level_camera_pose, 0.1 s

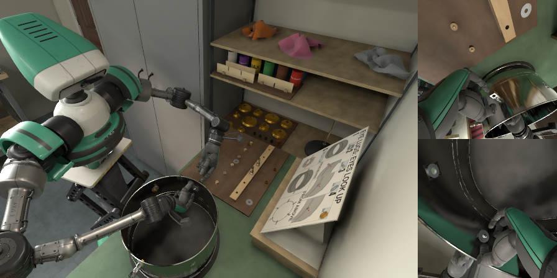R -55 720 503, 51 5 86, -2 100 -5, 23, tips 17 19 107, 17 71 108, 6 44 74, -10 41 65, -22 39 59. L -23 712 560, -47 6 -88, -5 -100 -4, 17, tips 15 -25 124, 15 -70 125, 7 -43 74, -10 -40 66, -21 -39 59. Base. Camera 833, 0 68 73, 100 0 0
R486680376551505586498600495023t500500500i500500500m500500500r500500500l500500500 L494678390453506412495400496017t500500500i500500500m500500500r500500500l500500500 B500500500

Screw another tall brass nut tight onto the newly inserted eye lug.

R485679371550505586499600494021t500503500r500499500 L495674397447512416485401495017t501499500r500500499l501500499
